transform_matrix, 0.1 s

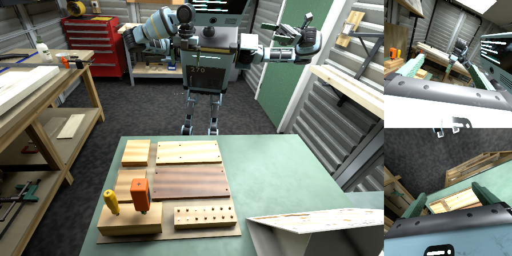R 424 -86 1150, 0 0 -100, 0 100 0, 110. L 396 273 1310, 35 -93 12, -93 -33 19, 110. Base. Camera 1307 61 1461, -78 -8 -63, -14 99 4
right matrix: -1.000 0.001 0.000 0.424 0.001 1.000 0.000 -0.086 0.000 0.000 -1.000 1.150; gripper: 0.110
left matrix: 0.135 -0.927 0.351 0.396 0.177 -0.326 -0.929 0.273 0.975 0.187 0.120 1.310; gripper: 0.110
base: 0.000 0.000 0.000

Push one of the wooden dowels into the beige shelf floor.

left matrix: -0.108 -0.971 0.215 0.393 -0.038 -0.212 -0.977 0.255 0.993 -0.113 -0.014 1.277
